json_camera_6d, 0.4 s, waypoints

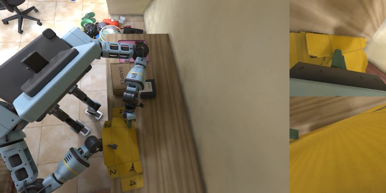R -156 306 946, 55 27 79, 7 93 -36, 100. L -97 190 956, -6 88 46, 32 46 -83, 0. Base. Camera 1022, 12 -37 -92
{"right": {"position": [-0.156, 0.306, 0.946], "rotation": [0.832, -0.254, -0.494, 0.070, 0.930, -0.361], "gripper": 0.100}, "left": {"position": [-0.097, 0.190, 0.956], "rotation": [0.947, -0.094, 0.308, 0.315, 0.459, -0.831], "gripper": 0.000}, "base": [0.000, 0.000, 0.000]}

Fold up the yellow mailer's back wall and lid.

{"right": {"position": [-0.156, 0.309, 0.956], "rotation": [0.837, -0.255, -0.484, 0.066, 0.925, -0.374], "gripper": 0.100}, "left": {"position": [-0.089, 0.180, 0.958], "rotation": [0.945, -0.092, 0.313, 0.319, 0.459, -0.829], "gripper": 0.000}, "base": [0.000, 0.000, 0.000]}
